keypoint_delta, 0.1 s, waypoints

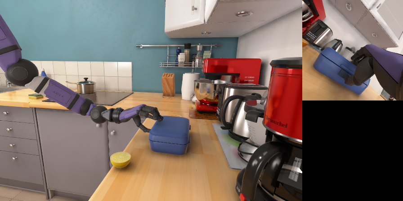R 17 244 644, 79 57 -20, 56 -82 -13, 56, tips 15 12 122, 21 83 123, 4 83 123, -12 84 120, -28 85 106. Base. Camera 1210, 0 22 97, 100 -1 0

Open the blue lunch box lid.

R509491499495506500501499498t500500500i500500500m500500500r500500500l500500500 B500499500
